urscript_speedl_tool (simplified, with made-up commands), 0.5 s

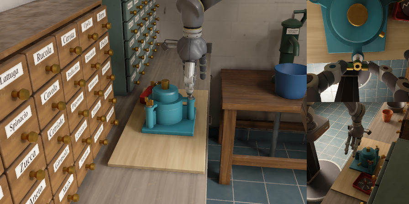R 120 451 1082, 1 100 4, 24 -4 97, 37, tips 0 -32 175, 30 95 176, 0 28 177, -30 94 176. Camera 1453, -1 43 90, 100 2 0

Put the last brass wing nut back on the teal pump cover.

speedl(in_tool([0.002, 0.004, 0.011, 0.00, 0.00, 0.00]), a=5)
rq_move(220)
set_thumb([0.000, 0.000, 0.000])
set_index([0.000, 0.000, 0.000])
set_middle([0.000, 0.000, 0.000])
set_ring([0.000, 0.000, 0.000])
